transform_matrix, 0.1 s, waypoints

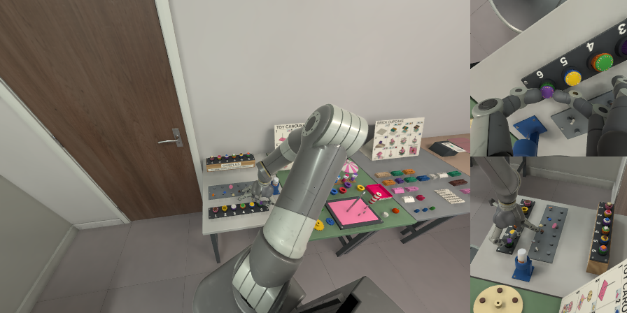R 360 -285 34, -1 0 -100, 84 54 -1, 18, tips 0 -24 158, 30 115 164, 0 17 160, -30 119 162. Camera 11 111 825, 64 -41 -66, -54 -84 0
matrix: -0.541 0.841 -0.009 0.360 0.841 0.541 0.002 -0.285 0.007 -0.007 -1.000 0.034; gripper: 0.018; thumb: 0.000 -0.024 0.158; index: 0.030 0.115 0.164; middle: 0.000 0.017 0.160; ring: -0.030 0.119 0.162

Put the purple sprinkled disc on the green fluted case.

matrix: -0.534 0.846 -0.005 0.359 0.846 0.534 0.005 -0.285 0.007 -0.002 -1.000 0.039; gripper: 0.024; thumb: 0.000 -0.026 0.158; index: 0.030 0.116 0.164; middle: 0.000 0.021 0.160; ring: -0.030 0.120 0.162
